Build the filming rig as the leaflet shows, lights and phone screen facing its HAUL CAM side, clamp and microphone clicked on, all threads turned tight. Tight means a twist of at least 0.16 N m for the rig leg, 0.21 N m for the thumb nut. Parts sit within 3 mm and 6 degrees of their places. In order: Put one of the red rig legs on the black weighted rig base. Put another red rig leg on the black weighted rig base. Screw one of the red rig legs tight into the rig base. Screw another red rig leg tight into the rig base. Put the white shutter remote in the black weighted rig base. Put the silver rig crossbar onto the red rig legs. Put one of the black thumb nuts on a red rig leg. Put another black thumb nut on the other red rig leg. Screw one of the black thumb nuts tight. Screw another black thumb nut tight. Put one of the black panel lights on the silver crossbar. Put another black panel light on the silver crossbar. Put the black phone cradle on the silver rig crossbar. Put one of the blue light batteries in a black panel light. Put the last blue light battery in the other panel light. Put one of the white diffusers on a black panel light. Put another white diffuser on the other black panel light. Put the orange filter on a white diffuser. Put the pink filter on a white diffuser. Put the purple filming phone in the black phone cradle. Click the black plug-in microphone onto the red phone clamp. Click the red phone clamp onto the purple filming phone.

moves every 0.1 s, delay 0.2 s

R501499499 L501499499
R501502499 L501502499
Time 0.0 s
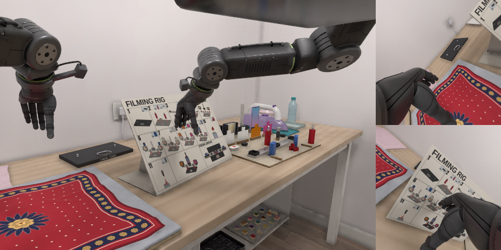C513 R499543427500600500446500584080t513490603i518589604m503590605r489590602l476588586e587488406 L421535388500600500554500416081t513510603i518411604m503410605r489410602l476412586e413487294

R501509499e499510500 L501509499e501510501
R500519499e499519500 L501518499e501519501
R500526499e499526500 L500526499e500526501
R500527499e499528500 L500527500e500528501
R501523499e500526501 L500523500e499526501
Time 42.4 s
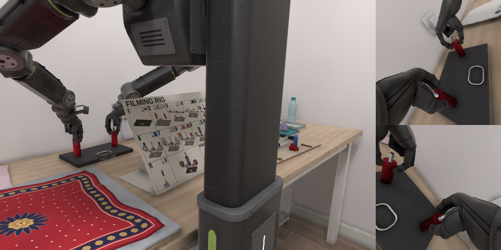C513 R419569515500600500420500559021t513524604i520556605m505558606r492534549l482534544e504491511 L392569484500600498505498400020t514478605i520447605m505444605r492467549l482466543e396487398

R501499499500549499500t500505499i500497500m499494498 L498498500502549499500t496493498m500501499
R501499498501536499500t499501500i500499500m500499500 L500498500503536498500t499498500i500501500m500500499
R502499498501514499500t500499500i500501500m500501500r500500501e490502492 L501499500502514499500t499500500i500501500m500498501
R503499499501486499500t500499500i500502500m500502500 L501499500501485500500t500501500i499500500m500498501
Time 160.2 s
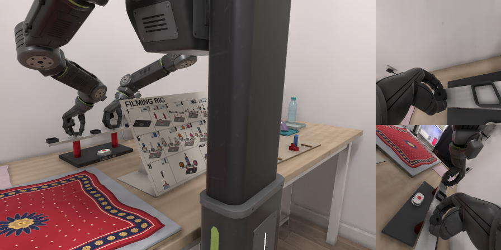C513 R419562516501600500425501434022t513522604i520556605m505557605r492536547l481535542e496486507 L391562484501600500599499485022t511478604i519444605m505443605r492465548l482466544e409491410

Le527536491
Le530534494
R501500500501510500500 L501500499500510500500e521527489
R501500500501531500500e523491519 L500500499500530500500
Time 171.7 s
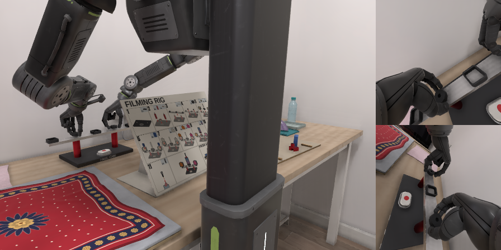C513 R419562517502600501408502462026t513520604i520559605m505559606r492534555l482533550e502485511 L391562484501600501589499455026t513480604i519442605m506441605r492466555l482468550e421510399

R499499499500505501500t499500500i499499500m500498499 L501501494499506501500t501500500i501500500m499500500e516511497
R500499500501535500500t500505499i499497499m500497499 L502501494499535501500t501494499i500501499m500502499r500500499
R501499499501548500500t500510498i499494499m500495499r500500497l500500498 L501500495499548501500t501490498i499503498m500504498r500500497l500500498
R501498497500547501500t501509498e519476523 L501500497499547501500i499504499l501500498
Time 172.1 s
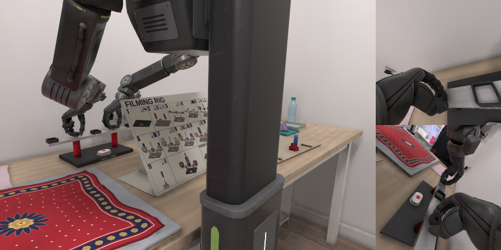C513 R418562517501600500419501441024t513521605i520558606m505556605r492534555l482533550e499486509 L391562484501600501597500476025t513480604i520444605m505442605r492466555l482468550e427513401

R501498497500541502500t501509498 L501500498500541500500t499494499i499505499l501500498
R501499496499537502500r500500498l501500498e500479510 L501500498500538500500t498494499i500506499r500500498l501499498
R501499496499539501500r499500498e504497503 L501500498500540500500r500500498
R501499496499542501500r499500498l500500498e509516497 L501500498500543500500r500500498l500500498
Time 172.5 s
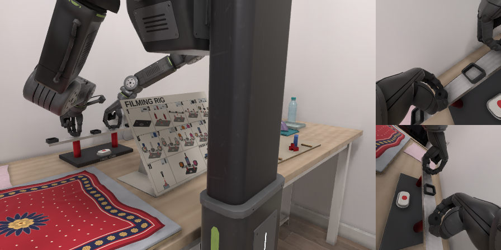C513 R418562517502600501401502489021t512522605i520557605m505555605r492534552l482533548e504478515 L391562484499600500573500432022t514477604i520443605m506442605r492466552l483467548e420513392

R500498497500546501500e507524492 L501500498500547499500
R499498498501554501500t505509498r500500498l500500498 L501500497500554499500i499504499r500500498l500500498
R499498499501562501500 L500500497499561499500
R499498499501568501500e475524474 L499500497500566499500
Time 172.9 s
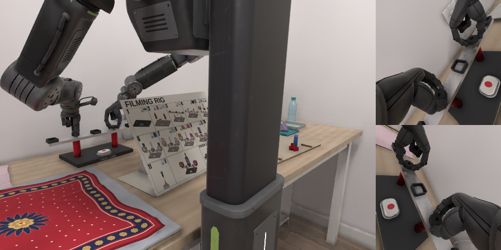C513 R419562516501600499406502535021t510522604i519557606m505556605r491534550l482533546e506483514 L392562484499600499532499405021t512477604i520444605m505442605r492466550l482467545e412506389

R500498498501568501500t504508498i500497499m500497499r500501499l500501499e465516471 L499499499500567499500t502495499i500503499r500499499
R500498498501551500500t501503500i500499500m500499500r500501500l500501500 L500498499502550498500t500498500i500501500m500502500r500499500
R499498498501527500500t500501500i500501500m500501500r500500501l500500501 L501498499502527498500t499501500i499500500m500499500r500500501
R499498498501492499500t500499500i500502500m500502500 L501499499501491499500t499501500i500499500
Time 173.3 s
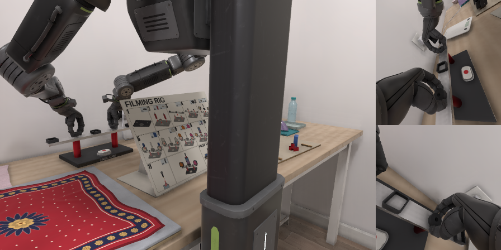C513 R419562517500600499454501589022t511521604i520556605m505555605r492534549l482534544e499490506 L391562483498600498462497408021t513477604i520444605m505442604r492466549l482467544e409498399

R500499498501462499500i500503500m500503500 L501499499500462500500t499502500i500498500m500498500
R502499499500442500500t502499500i500503500m500503500e527483526 L501499499500442501500t499502500i500498500m500497500
R502499499500434500500t502497500i500505500m500506500 L503499499501435501500t499503500i500498500m500497500
R503499499499438500500t502497500m500504500r500500502l500499502 L502498500503439500500
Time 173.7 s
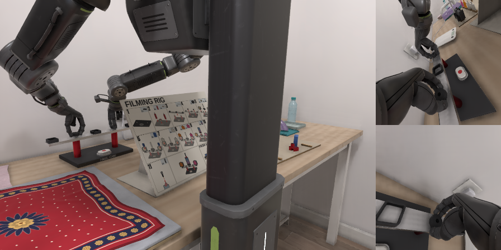C513 R418562516500600500445500584027t510519605i520558605m505558606r492534550l482533545e502488509 L391562483499600498471498404026t512479604i520441605m505439605r492466550l482467544e408500393

R502499500499445500500t502498500i500502500r500500503l501499502 L501498501503445500500t500501500i499500500
R502499500499451501500t501500500r500500503l501499502e492470509 L500498500503451501500
R501498501499458501500r500501503 L500499500501456501500t500501500i500499500m500501500r500500501l500500501
R500497503500463502500r500500502l500500502 L501499499501461501500t501502500i500499500r500500502
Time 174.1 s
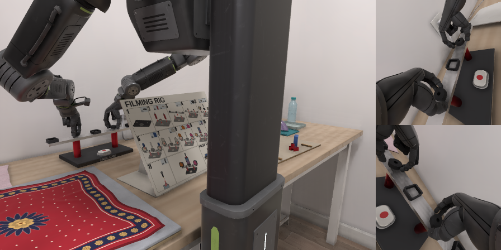C513 R418563516502600500404502529033t512516605i520562605m505562606r492534552l482532547e505480515 L391562483500600499537499407030t511481604i520439605m505437605r492466550l482467544e412507389

R499496503500467502500r500500502 L501499499500465501500l500500503
R499497501500468501500e505529490 L501500499500467501500r500500502
R501498499500461500500t500506500i500495500m500494500l500501501 L501500499499461501500t500495500i500505500m500504500r499500504l500500504
R502499500500450500500 L501500499499450500500t500495500m500509500
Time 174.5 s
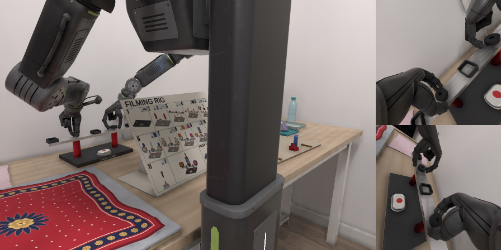C513 R418562517501600500401501487033t512516605i520562605m505562606r492534555l482532549e503479515 L391562483500600500574500432032t512483604i520439605m505438605r492466551l482467546e419511393

R501499498499451501500t500506500i500495500m500494500 L502500499499451500500i500505500m500504500
R501499496498465502500t500505500i500494500m500496500 L502500499500465500500t500496500i499500500m500504500r500500501l500500501
R501500496499494501500t501503499i500497499m500498499 L502500499499494501500t502497500i500501500m500501500
R501499498501527500500t501509497i500497498m500497498r500500498l500500498 L502500498499527500500t503492498i499504499m500503499r500500498l500500499
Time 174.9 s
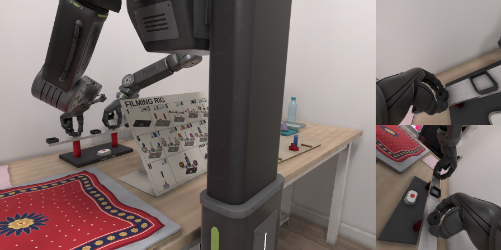C513 R418562517501600500419501441022t512522605i520558606m505556606r492534555l482533550e496487507 L391562484500600500597500476024t511479604i520443606m505443605r491466555l482467550e427512403

R502499498501546499500t501510497i500497499e533486527 L501500498499546500500t503491498i500505499l501500498
R502498497500548501500t502510498i499495499m500497499r500500498l501500498 L501500498500548500500t502491498i499506499m500505499r500500497
R501498496500543502500r500500498l501501498 L501499499500543500500t500492499i499507499m500505499l501500498
R501499496499537502500r500500498e501477511 L501499499500538500500t499493498r500500498l501500498
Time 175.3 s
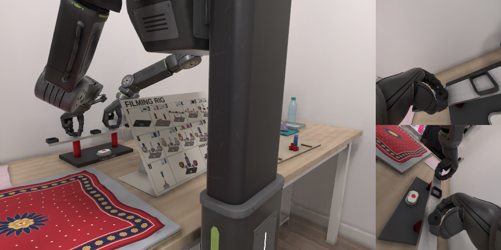C513 R418562517502600501407502463020t511523604i520557605m505554605r492534553l482533548e503484513 L391562483500600499588500453022t513477604i520442606m505443605r491466553l482467548e423513396

R501499496499538501500r500500498l500500498e502491505 L502499499500539499500r500500498l500500498
R501499496499541501500e507509499 L502500499501542499500
R500498496500546501500t505510498r500500498l500500498e508523493 L502500499500546499500r500500498l500500498
R500498497501553501500e502527488 L502500498500552499500
